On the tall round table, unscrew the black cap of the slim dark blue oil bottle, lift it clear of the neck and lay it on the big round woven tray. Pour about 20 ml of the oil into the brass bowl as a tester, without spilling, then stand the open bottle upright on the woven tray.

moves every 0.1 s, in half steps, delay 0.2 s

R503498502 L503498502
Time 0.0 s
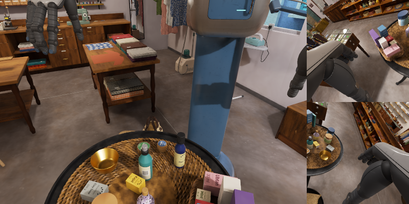C532 R426540414499600501476500403136t521485675i530648677m506649678r482650673l460647646e439407528 L587565346500600500525500597136t521515675i530352677m506351678r482350673l460353646e696549400

hold
Ri501500500m501500500r500485502l500497502
Ri503500500m502500500r501441491l502469509
Rm503500500r502416458l508424494
Ri503501500r503429424l510414454
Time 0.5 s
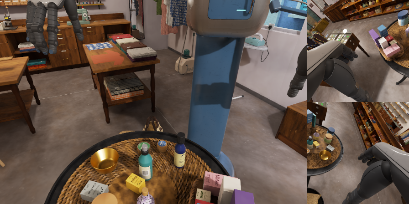C532 R426540414499600501476500403136t521485675i530648677m506649678r482640674l460645647e439407528 L587565346500600500525500597136t521515675i530352677m506351678r482350673l460353646e696549400

Rr502467435l506446432
Rr501494465l502484451
Rr501500491l500501479
Rr501500497l501501494
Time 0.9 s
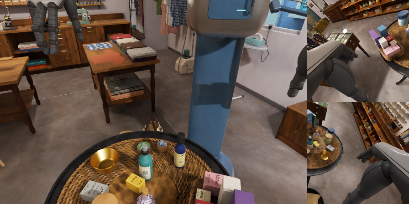C532 R426540414499600501476500403136t521484675i534649677m509649678r485556600l469554596e439407528 L587565346500600500525500597136t521515675i530352677m506351678r482350673l460353646e696549400

Rr500501498
Ri500501500l501501498 Li501500500m501500500r500515502l500503502
Li503500500m502500500r501559491l502531509
R505496504 Lm503500500r502584458l509576494
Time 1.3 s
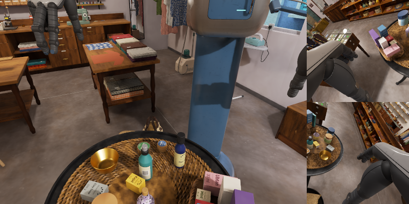C532 R426540414499600501476500403136t521484675i534648677m509649678r486557594l470555586e439407528 L587565346500600500525500597136t521515675i530352677m506351678r482350673l460353646e696549400

Li503499500r503571425l511586454
Lr501533434l506555432
Lr501506465l502516452
Lr501500491l499498479
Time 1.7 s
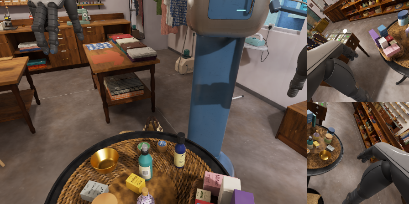C532 R426540414499600501476500403136t521484675i534649677m509649678r486557594l470556585e440407528 L587565346500600500525500597136t521516675i534351677m509351678r485442615l469442622e696549400

Lr501500497l501498495
Re501496483 Ll501499496
Re512484471 Ll501500497
Re518478463
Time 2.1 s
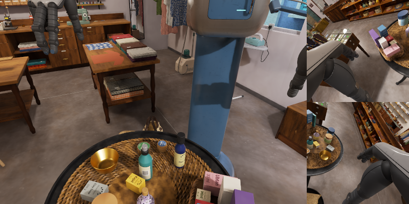C532 R426540414499600501476500403136t521484675i534649677m509649678r486557594l470556585e440407528 L587565346500600500525500597136t521516675i534352677m509351678r486443595l469445587e696549400

R504498501e519478462
R507500500498500499500t500502501i500495501m500498500e515482464 L503498502500502500500t500498501i500502501m500502500
R514504498495498494500t500505501i500492501m500494500 L498498503500508500500t500495502i500506501m500506500
R522510497490496490500t500508501i500489501m500491500 L489500504500516500500t500492502i500509501m500509500
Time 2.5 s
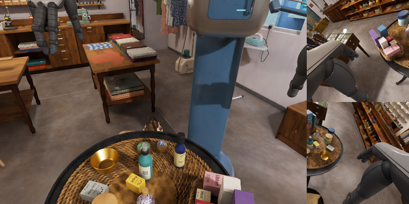C532 R426540414499600500476500403136t521484675i534649677m509649678r486557594l470556585e443403523 L587565346500600500525500597136t521516675i534352677m509351678r486443594l470445585e696549400

R533516490485494483500t500511501i500490500m500490500 L482500507499526502500t500490501i500510500m500510500
R540522487480490477500t500512501i500490500m500490500e468534489 L474500511499534502500t500489500i500510500m500510500
R545524484478490473500i500490500m500489500e467538480 L470500510499542502500t500491499i500510499m500511500
R551524479476490472500i500490500m500489500e448566503 L470504507502548501500t500491500i500510500m500511500
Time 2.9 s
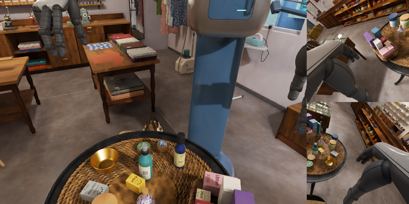C532 R432543411509599492479494402122t521494677i534635678m509639678r486557594l470556585e439407525 L584565347500600500539500592122t522505677i534364678m509362678r486443594l470445585e696548400

R554524478476492472500t500501498i500489500m500489500 L468504506502550501500t500491500i500510500m500511500
R552522482475494473500t500504499i500489500m500489500 L467502507500550503500t500490500i500510500m500511500
R551520483472496474500t500508500i500489500m500489500 L466502509499550504500t500490500i500511500m500511500
R552518482471498473500t500510500i500489500m500489500e436638544 L464500511499550504500t500490500i500511500m500511500
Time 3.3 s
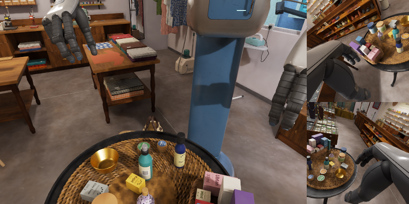C532 R443548406529593478484482403100t521501677i534621678m509625678r486557594l470556585e430419527 L576566348502600500568499573096t522494677i534377678m509376678r486443594l470445585e697546398

R552518482472500474500t500511500i500489500m500489500e448632526 L464500511500550503500t500490500i500511500m500511500
R550520480471502475500t500511500i500495500m500489500e457628517 L466502509500550503500t500490500i500505500m500510500
R551520479471504475500t500511500i500496500m500495500e463630515 L467504507500550503500t500490500i500505500m500505500
R553520480471506475500t500511500m500497500e470632513 L468504506500548503500t500501500i500502500m500501500
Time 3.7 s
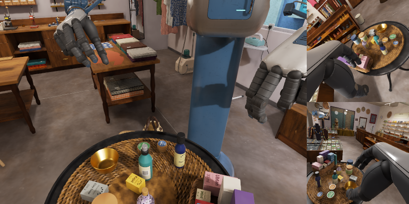C532 R454552401546580461481466408074t521513677i534607678m509610678r486557594l470556585e418444537 L568567350501600500590499544070t522481677i534391678m509390678r486443594l470445585e694544396

R552516482473508477500t500499500 L467502507500548503500t500492499i499508499m500505499r500499498l500499498
R548518484473510477500t500508499i499494499m500494499r500500498l500500498 L464502511502550501500t499500500i500502500m500502500r500499500l501500500
R547518485473514477500t500501500i500500499m500499500r501500500l500499500 L464500511502550501500t500499500m501500500
R547522485475516476500t500506500i500501500r500500501 L466502509502550501500t501489498i500504499m500504499r500500499l501500499
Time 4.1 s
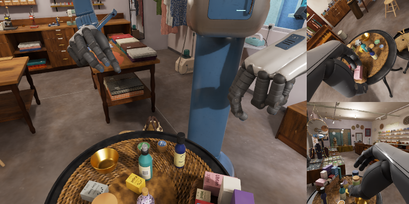C532 R465555395556561444470452418062t521522677i534605678m509606678r486557594l470556585e412469539 L561568351500600499600500509057t522474676i533397678m509395677r486443593l469444584e688543392

R547522485475518476500r500500501l501500501 L466502509502550501500t500498500i500499500m500499500r500500501l500500501
R547522485477520477500 L467502510502548501500
R545526487479522479500 L466502509500548500500r500500501l500500501
R547526488480524480500 L466502509500550500500
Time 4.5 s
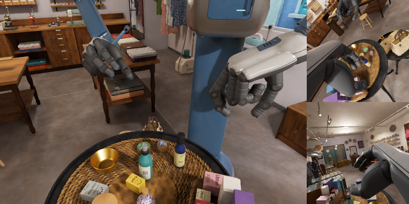C532 R474559390557539428452445432056t522527677i534605678m509605678r486557594l470555585e411496539 L552569353500600500596500471051t522469676i533397678m509397677r486443593l470444584e676541387

R547528488483526479500 L466502509500550500500
R546528490484526478500 L467502510500548500500
R546532490487526478500 L466502509500548500500
R547534491489528479500 L464502511500548500500
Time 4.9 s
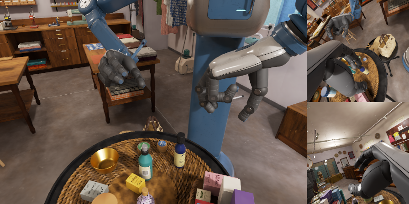C532 R483564386547520414433445450056t522528677i534605678m509605678r486557594l470555585e418526539 L545571354500600500579500438056t521472677i533395678m509395678r486443594l470444585e661538383

R547536491491530478500 L464502511500550500500e415458483
R546536492494530478500 L464502511500550500500e421438478
R548536494496530479500 L466500509498548499500e421426478
R552538494499530479500 L466502509498548499500e417426484
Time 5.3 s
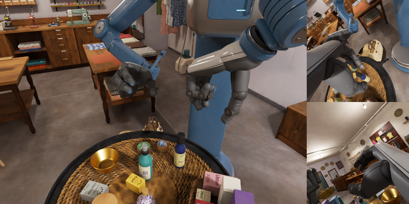C532 R491571383530507405416454470056t522528677i534605678m509605678r486557594l470555585e434556537 L536572356499600501551501414056t521472677i533395678m509395678r486443594l470444585e644533379

R554540496501528478500 L466500509500550500500e409432494
R554542496504528478500 L466502509500550500500e405440503
R555542497507528478500 L464502511500548500500e402446511
R555542497510528477500 L466502512498548499500e399450516
